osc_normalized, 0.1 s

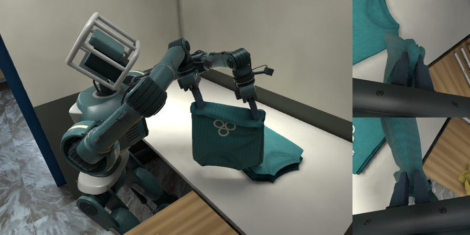R 376 37 1179, 35 -15 -93, 2 -98 17, 10. L 571 42 1139, 34 -14 -93, 2 -99 16, 11. Base. Camera 508 -767 1640, -23 81 -53, 97 22 -9

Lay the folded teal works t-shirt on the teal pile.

[0.000, 0.000, 0.000, 0.000, 0.000, 0.000, 0.89, 0.000, 0.000, 0.000, 0.000, 0.000, 0.000, 0.87, 0.000, 0.000, 0.000]
